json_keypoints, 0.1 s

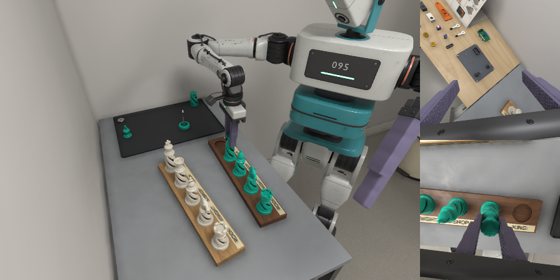R 338 -273 909, 0 0 -100, -62 -79 0, 33. L 701 187 1220, 55 -14 -82, 38 -83 40, 128. Camera 1008 80 1506, -65 -44 -62, -55 84 -1
{"right": {"points": [337.9, -273.5, 1029.4, 354.5, -252.4, 909.5, 321.9, -293.9, 909.3]}, "left": {"points": [634.3, 204.2, 1318.9, 728.6, 125.1, 1250.0, 672.7, 248.6, 1190.7]}}

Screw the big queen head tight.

{"right": {"points": [337.5, -274.8, 1029.4, 346.0, -268.6, 909.4, 329.8, -280.5, 909.4]}, "left": {"points": [635.0, 203.4, 1318.8, 729.2, 124.3, 1249.9, 673.3, 247.9, 1190.6]}}
